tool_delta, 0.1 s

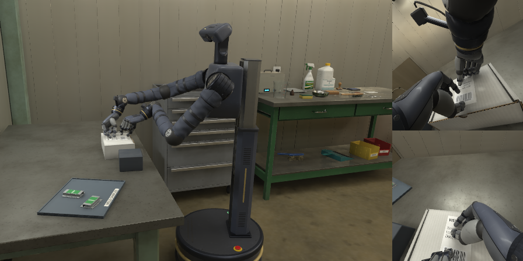R -446 539 1732, 36 75 -55, -93 30 -20, 0, tips 15 35 125, 16 56 125, 6 44 74, -10 40 66, -21 39 59. L -378 532 1757, -36 93 -11, 78 36 51, 10, tips 15 -29 124, 15 -65 125, 7 -43 74, -10 -40 66, -21 -39 59. Base. Camera 632, 1 27 96, 100 -3 0

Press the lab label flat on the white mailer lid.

R496503506501499501511t499500500i496523503m500500500r500500500l500500500 L498506497504503503499t500500500i500500500m500500500r500500500l500500500 B500500500
